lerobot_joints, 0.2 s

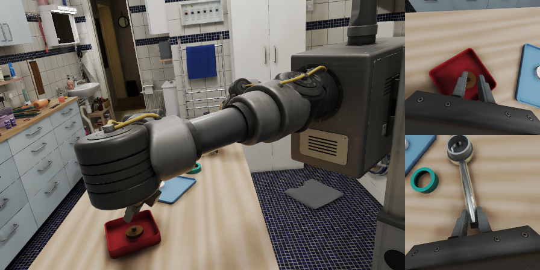R joints 71 10 -73 76 -65 -17 -103, 610 40 19, 22 48 -85, 91 -41 0, 21. L joints 116 90 -123 136 -73 -36 -22, 385 526 63, 48 23 -85, 44 -90 0, 25. Torso joints 719. Base. Camera -274 780 506, 74 -58 -34, -65 -76 -10
{"right_j1.pos": 71.5, "right_j2.pos": 10.3, "right_j3.pos": -72.8, "right_j4.pos": 76.0, "right_j5.pos": -65.2, "right_j6.pos": -17.2, "right_j7.pos": -102.6, "right_grip.pos": 19, "left_j1.pos": 115.7, "left_j2.pos": 90.2, "left_j3.pos": -123.3, "left_j4.pos": 136.3, "left_j5.pos": -73.2, "left_j6.pos": -35.7, "left_j7.pos": -22.1, "left_grip.pos": 22, "t1.pos": 718.9, "forward.pos": 0.0, "left.pos": 0.0, "turn_left.pos": 0.0}

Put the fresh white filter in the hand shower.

{"right_j1.pos": 71.5, "right_j2.pos": 10.2, "right_j3.pos": -72.8, "right_j4.pos": 75.7, "right_j5.pos": -65.1, "right_j6.pos": -17.0, "right_j7.pos": -102.9, "right_grip.pos": 14, "left_j1.pos": 114.2, "left_j2.pos": 82.1, "left_j3.pos": -119.9, "left_j4.pos": 136.0, "left_j5.pos": -75.2, "left_j6.pos": -33.4, "left_j7.pos": -16.1, "left_grip.pos": 22, "t1.pos": 718.6, "forward.pos": 0.0, "left.pos": 0.0, "turn_left.pos": 0.0}
